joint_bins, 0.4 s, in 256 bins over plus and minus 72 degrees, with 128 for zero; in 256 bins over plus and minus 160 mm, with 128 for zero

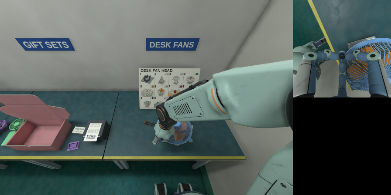R joints -24 6 135 -7 32 77, 281 128 134, 0 0 -100, 68 -74 0, 19, tips 0 -18 132, 14 9 133, -15 9 132. Torso joints 261. Base. Camera 52 210 708, 67 0 -74, 0 -100 0

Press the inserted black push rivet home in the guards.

128 127 128 128 129 128 24 128 132 128 125 126 128 131 126 128 128 128 128 128
